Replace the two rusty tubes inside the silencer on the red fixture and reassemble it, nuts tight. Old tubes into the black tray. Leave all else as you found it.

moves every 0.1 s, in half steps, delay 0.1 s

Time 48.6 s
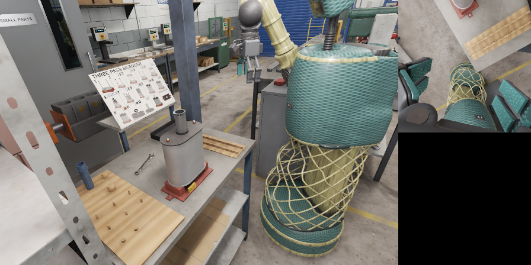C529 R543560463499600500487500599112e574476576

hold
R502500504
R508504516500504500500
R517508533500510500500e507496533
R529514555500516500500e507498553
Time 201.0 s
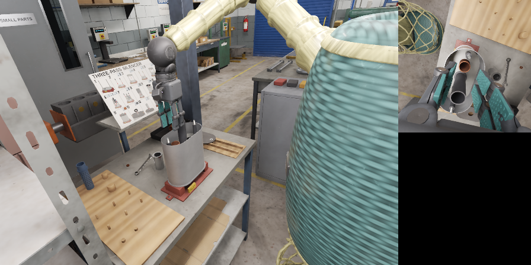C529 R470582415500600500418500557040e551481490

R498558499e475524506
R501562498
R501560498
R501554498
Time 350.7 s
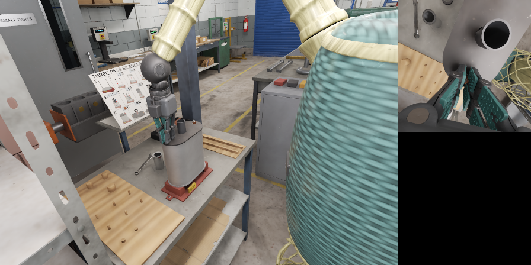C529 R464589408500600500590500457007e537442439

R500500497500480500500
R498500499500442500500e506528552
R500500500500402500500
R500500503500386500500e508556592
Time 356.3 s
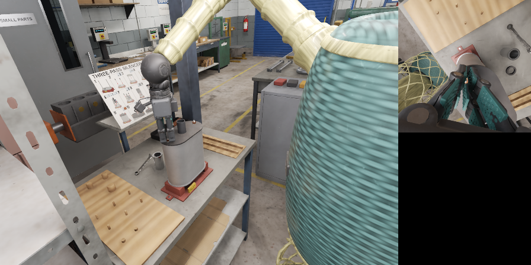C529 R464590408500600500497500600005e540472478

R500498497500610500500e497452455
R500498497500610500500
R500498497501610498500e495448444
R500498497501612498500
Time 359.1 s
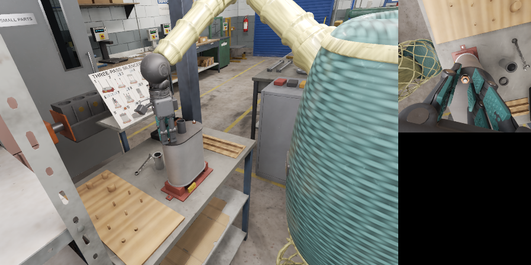C529 R464590408500600500451500587024e540476481

R501500498500396500500
R501500498500396500500e499536522
R500500497499396502500
R500500500499398502500e501530518
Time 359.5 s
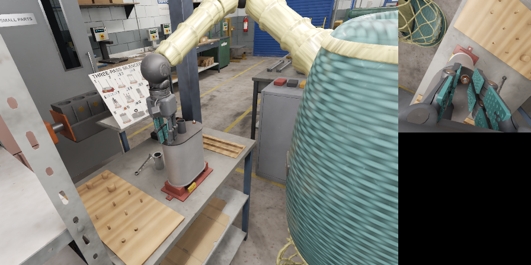C529 R464590408500600500403500525024e540484486

R500500500500400500500e498532519
R500500500500400500500
R500500500500398500500e501528516
R500500500500398500500
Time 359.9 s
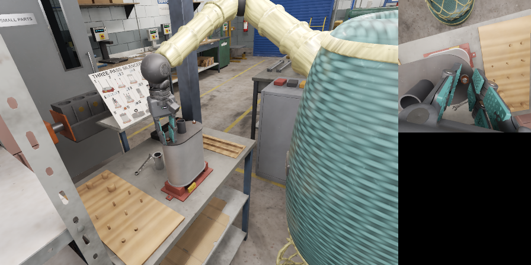C529 R464590408500600500413500450024e540491490

R501500498499400502500e500526513
R498500499499400502500
R498500499500398500500e499526512
R500500500500398500500
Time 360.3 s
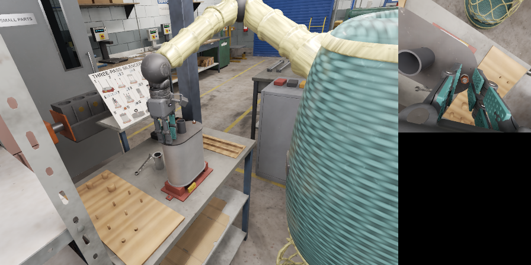C529 R464590408500600500483500401024e540497494

R500500500500400500500e500524510
R500500497499400502500
R498500499500402500500e498520509
R500500500500434500500
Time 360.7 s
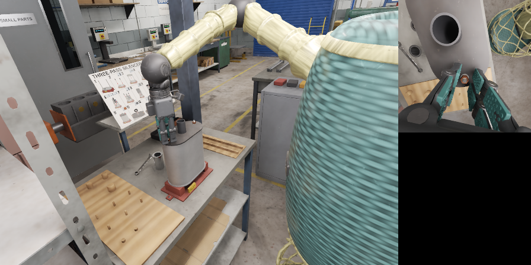C529 R464590408500600500556500417024e540502496

R500500500500474500500
hold
hold
R500500497500508500476
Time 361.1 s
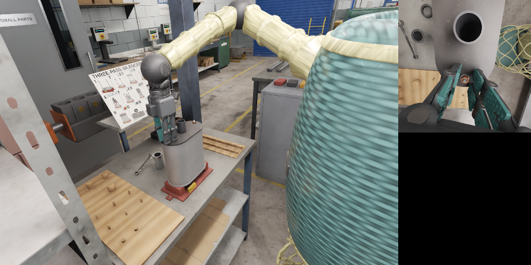C529 R464590408500600500566500424024e540503496

R500500497500520500500
R501500498500552500500
R500498500500584500500e504488498
R500498500500598500500
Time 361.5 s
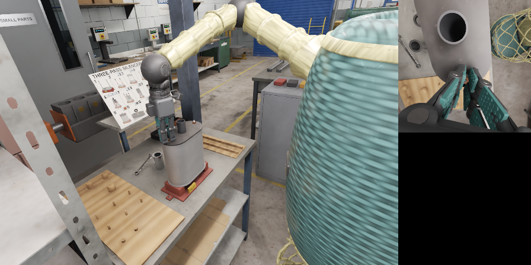C529 R464590408500600500541500409008e540501495

R501498498500600500500e502478491
R501498498501600498500
R501498498501602498500e500478490
R501498498501602498500
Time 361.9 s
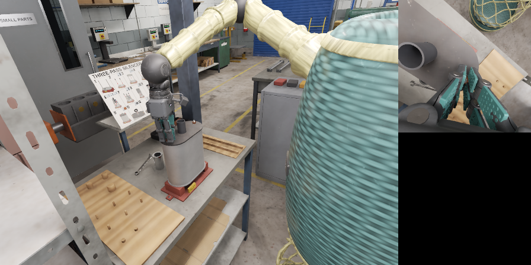C529 R464590408500600500457500410007e540496493

R501498498501600498500e500476490
R501498498501600498500
R501498498501602498500e501472488
R501498498501602498500
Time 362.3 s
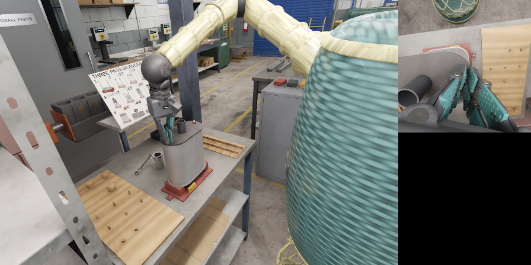C529 R464590408500600500406500466007e540490490

R501498498500600500500e500470483
R501498498500600500500
R501498498501602498500e499470482
R501498498500604497500
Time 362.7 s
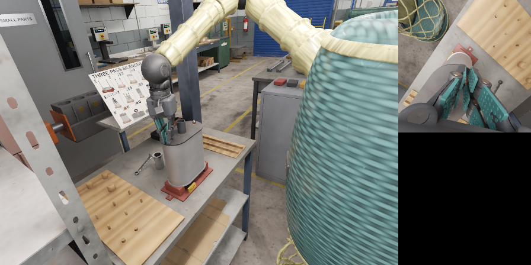C529 R464590408499600500405499532007e540485487

R501498498498606499500e500466477
R501498498501606498500e500464477
R501498498501604498500
R500498497501606498500e497458468
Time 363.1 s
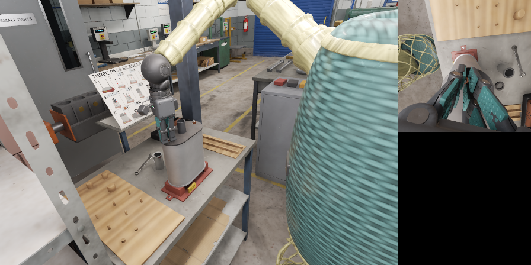C529 R464590408499600500467500595007e540475481

R500498497501606498500
R500498497501606498500e497454460
R500498497501606498500
R500498497501606498500e496452452
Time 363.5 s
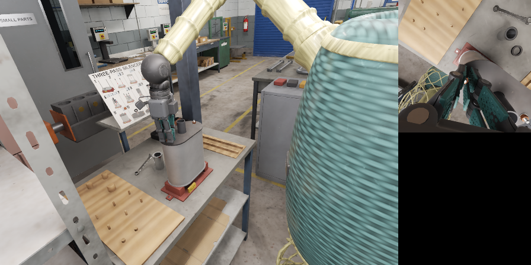C529 R464590408500600500537500593007e540468475

R500498497501608498500
R501498498500610500500e495446441
R501498498501614498500e494446435
R501498498501616498500
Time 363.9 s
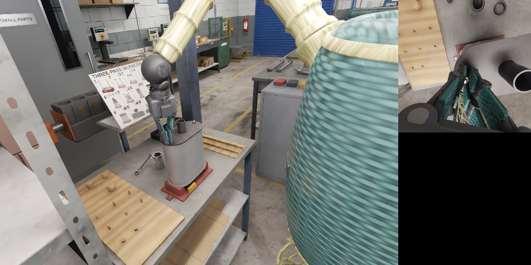C529 R464590408500600500597500523007e539454459

R501498498501616498500e491444413
R501498498501598498500
R501498498501552498500
hold
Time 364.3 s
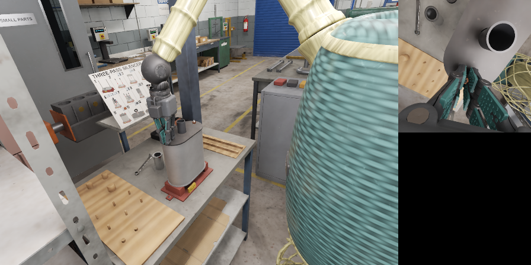C529 R464590408500600500590500457007e537445444

hold
R501498498500494500516e500506510
R501498498500480500500e502512521
R501498498500442500500e505528549
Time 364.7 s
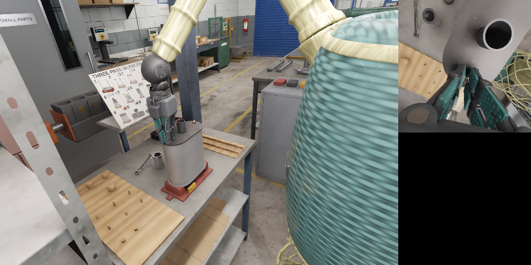C529 R464590408500600500592500460018e537445445

R498500499500404500500e508548576
R499502502500386500500
R499502502500384500500e505560579
R500500497500386500500
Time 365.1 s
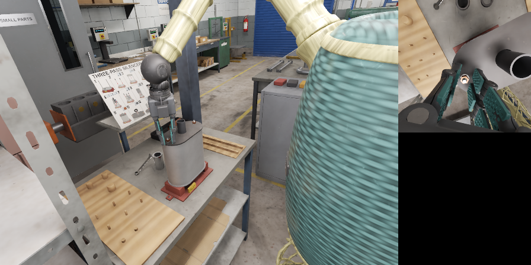C529 R464590408500600500591500542024e539457463

R500500497500388500500e505556564
R501500498500392500500
R500500500500394500500e504552548
R501500498500394500500
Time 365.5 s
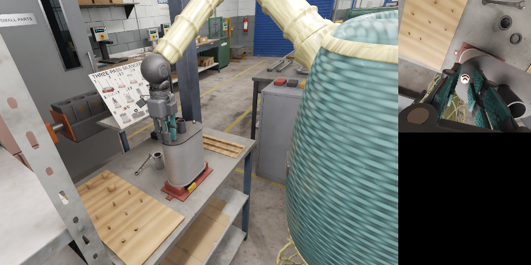C529 R464590408500600500530500596024e540468475

R501500498500394500500e503546540
R501500498500396500500
R501500498498396499500e500542533
R498500499498396499500
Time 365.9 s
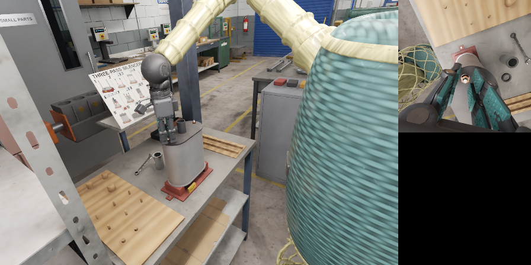C529 R465590408500600500451500587024e540478483

R500500500499396502500e501538526
R501500498499398502500
R501500498500398500500e500534520
R500500500500400500500
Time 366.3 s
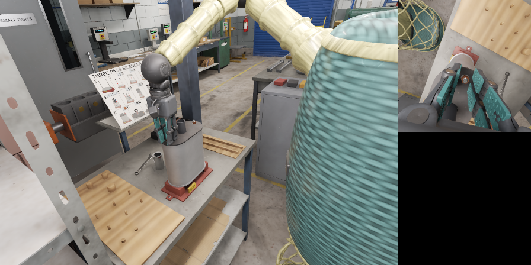C529 R465590408500600500407500536024e540483487

R498502499500400500500e500532520
R498500499499398502500
R500500500499398502500e502530517
R502500501500400500500
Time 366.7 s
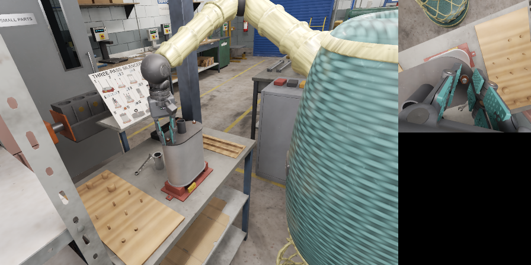C529 R464590408500600500408500460024e540491490

R501500498500400500500e499524512
R498500499500400500500
R498500499499398502500e500528513
R500500500499398502500
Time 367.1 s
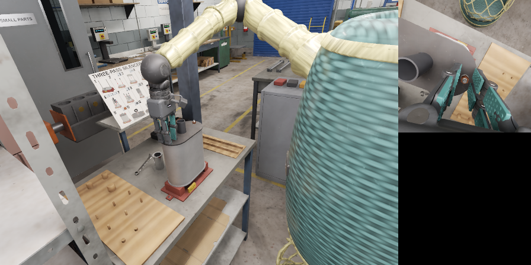C529 R464590408500600500472500404024e540498494

R500500500500400500500e500522510
R500500497500400500500
R498500499500398500500e498520509
R500500500500412500500
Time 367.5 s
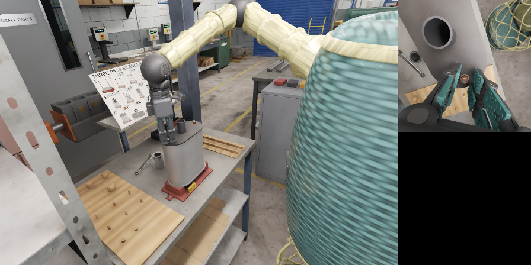C529 R464590408500600500547500412024e540502496

R500500500500452500500
R501500498500486500500
hold
R500500497500500500500
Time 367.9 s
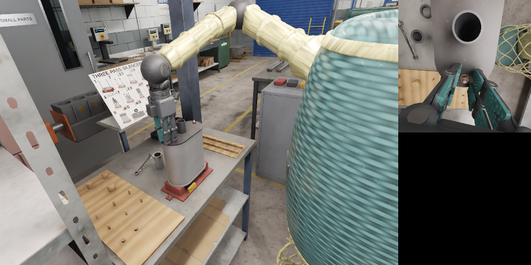C529 R464590408500600500565500424024e540503496

R500500500500502500476
R500500500500508500500
R500498500500522500500e502502501
R500498500500558500500
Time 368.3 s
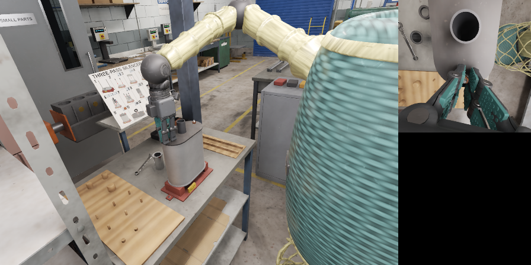C529 R464590408500600500559500419007e540503496

R500498500500588500500e502484494
R501498498500600500500
R501498498501602498500e502478491
R501498498501602498500
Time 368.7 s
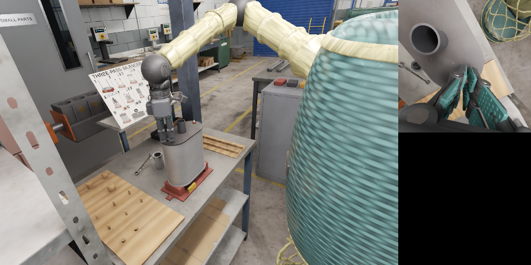C529 R464590408500600500491500400006e540499494

R501498498501602498500e500478490
R501498498501600498500
R501498498501600498500e500476490
R501498498501602498500
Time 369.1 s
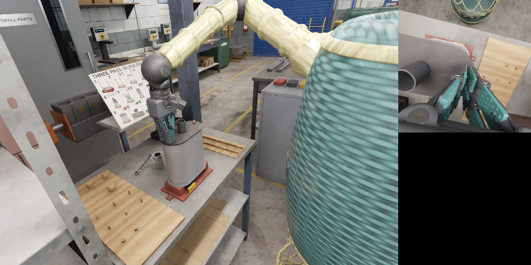C529 R464590408500600500430499428005e540495493

R501498498501602498500e498474486
R501498498501600498500
R501498498501600498500e498472483
R501498498501602498500
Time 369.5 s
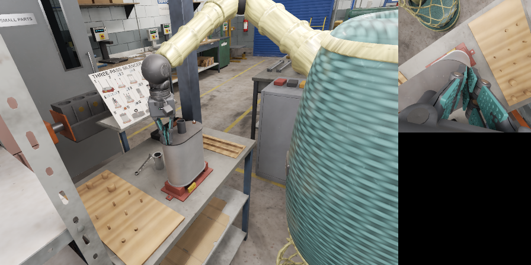C529 R464590408499600500400499498005e541489490

R501498498501602498500e497468480
R501498498501604498500
R501498498500604497500e500466477
R500498497500606497500e498468476
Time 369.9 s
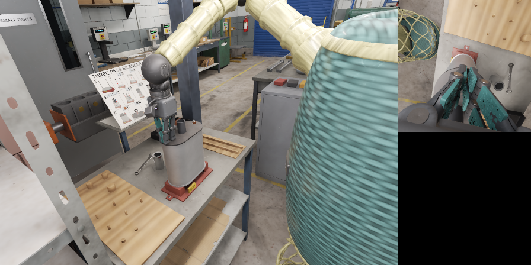C529 R464590408499600500436500577005e540480484

R500498497501606498500
R500498497501606498500e497460470
R500498497501606498500
R500498497501604498500e498456463
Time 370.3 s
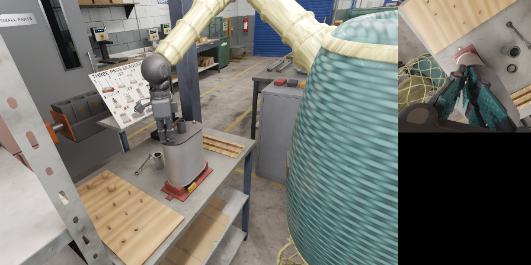C529 R464590408500600500512500599005e540471477

R500498497501604498500
R500498497501608498500e497452455
R500498497501610498500
R500498497501610498500e495446441
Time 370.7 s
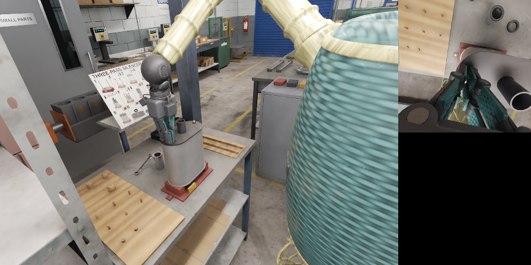C529 R464590408500600500581500559005e539461467

R500498497501614498500
R500498497501616498500e492442424
R500498497501616498500e490446420
R500498497501590498500
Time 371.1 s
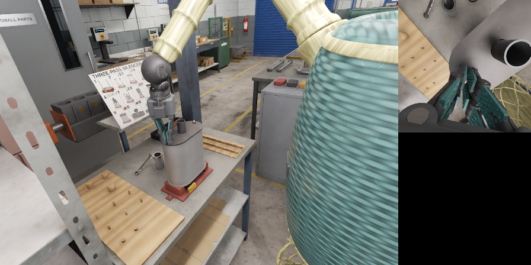C529 R464590408500600500597500475005e538449451

R500498497501542498500
hold
hold
R501498498500494500518
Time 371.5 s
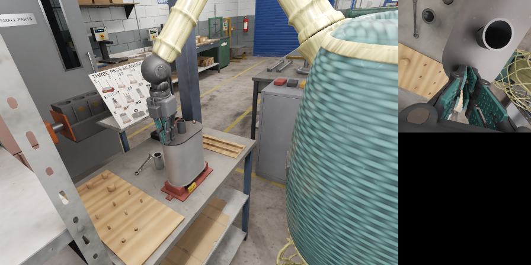C529 R464590408500600500590500457005e537446446

R500498497500482500500e502512521
R500500497500442500500
R499502502500404500500e506548575
R500500503500388500500e507560583
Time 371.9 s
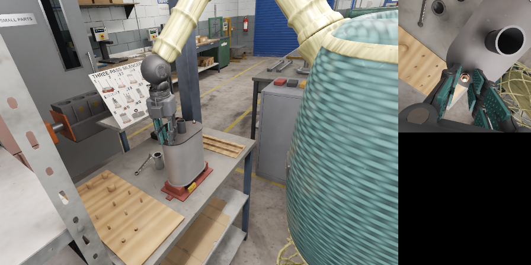C529 R464590407500600500599500487024e538449451

R502500501500386500500
R501500498500388500500e505556566
R500500497500390500500
R498500499500392500500e503554552
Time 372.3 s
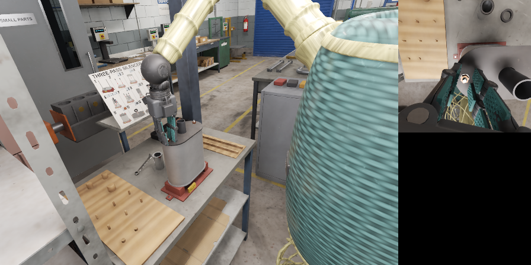C529 R464590408500600500574500567024e539461468

R500500500500392500500
R501500498500392500500e503548542
R501500496500394500500
R500500497500396500500e502542534
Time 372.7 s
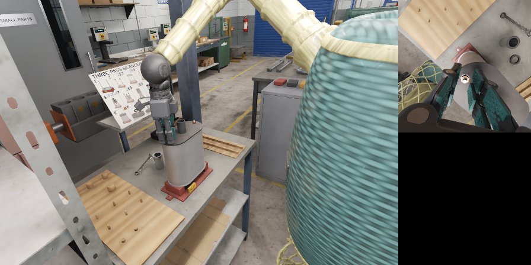C529 R464590408500600500500500600024e540472478

R500500500500396500500
R502502501498396499500e501540528
R501500498498396499500
R500500500499396502500e503534522
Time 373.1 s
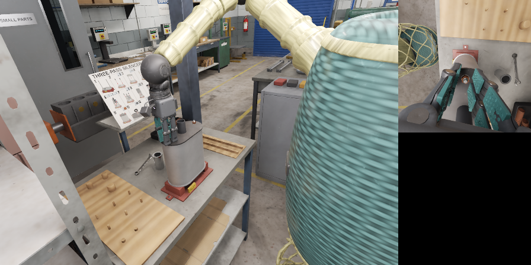C529 R465590408500600500428500570024e540481485

R500500500499396502500e502536521
R501500498500398500500
R500500500500396500500e498530516
R498500499499396502500
